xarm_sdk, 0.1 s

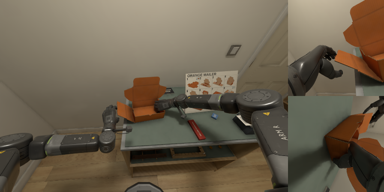R 630 -129 837, 75 9 -66, -27 95 -18, 4, tips 15 45 123, 20 65 123, 4 62 124, -12 62 121, -28 66 109. L 500 178 904, 70 1 -72, -68 -29 -67, 52, tips 15 -13 124, 21 -80 125, 4 -81 125, -12 -81 122, -27 -83 109. Base. Head 0 38. Camera 96 0 1397, 76 0 -65, 0 -100 0
right.set_servo_cartesian([629.8, -128.7, 836.8, -164.7, 46.8, -152.9])
right.set_gripper_position(35)
right.move_thumb(14.7, 44.7, 122.8)
right.move_index(20.3, 65.2, 123.4)
right.move_middle(3.7, 62.0, 124.1)
right.move_ring(-12.2, 61.7, 121.2)
right.move_little(-27.8, 66.0, 109.1)
left.set_servo_cartesian([499.9, 178.2, 903.8, -137.0, -11.5, -77.4])
left.set_gripper_position(461)
left.move_thumb(15.2, -13.1, 124.3)
left.move_index(20.6, -79.9, 125.1)
left.move_middle(4.1, -80.6, 125.5)
left.move_ring(-12.5, -81.2, 121.6)
left.move_little(-27.4, -82.9, 109.1)
base.move(0.0, 0.0, 0.0)
head.move(-0.1, 38.0)

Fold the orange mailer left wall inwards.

right.set_servo_cartesian([629.8, -127.4, 836.4, -164.8, 46.7, -152.2])
right.set_gripper_position(34)
right.move_thumb(14.7, 43.7, 122.8)
right.move_index(20.3, 66.2, 123.5)
right.move_middle(3.7, 63.0, 124.1)
right.move_ring(-12.2, 61.9, 121.2)
right.move_little(-27.8, 67.0, 109.1)
left.set_servo_cartesian([497.6, 195.4, 897.2, -144.3, -11.1, -80.0])
left.set_gripper_position(462)
left.move_thumb(14.9, -12.9, 124.2)
left.move_index(20.6, -80.0, 125.1)
left.move_middle(4.0, -80.9, 125.5)
left.move_ring(-12.5, -81.3, 121.7)
left.move_little(-27.5, -83.0, 109.1)
head.move(-0.2, 38.0)
